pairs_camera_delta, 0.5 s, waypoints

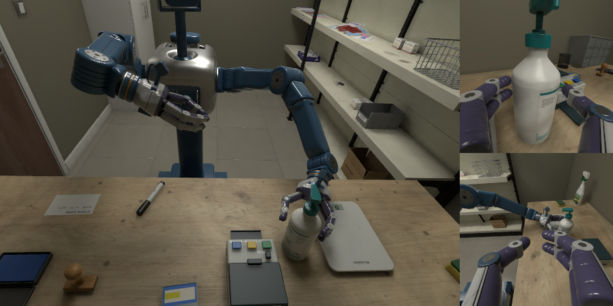R -69 -84 559, 88 34 34, 7 62 -78, 18, tips 0 -18 146, 12 17 147, -12 17 147. L 180 175 587, -46 57 -68, -89 -33 32, 81, tips 0 50 146, 12 -48 147, -12 -48 147. Camera 580, 7 -79 -61

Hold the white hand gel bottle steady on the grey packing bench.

R: position x=+0 y=+0 z=+0 rotation rx=+0.1 ry=+0.0 rz=+0.0 grip=+1 thumb thumb_x=+0 thumb_y=+0 thumb_z=+0 index index_x=+0 index_y=+0 index_z=+0 middle middle_x=+0 middle_y=+0 middle_z=+0 | L: position x=+0 y=+1 z=+0 rotation rx=-0.1 ry=+0.0 rz=-0.1 grip=-28 thumb thumb_x=+0 thumb_y=-13 thumb_z=+0 index index_x=+0 index_y=+9 index_z=+0 middle middle_x=+0 middle_y=+9 middle_z=+0
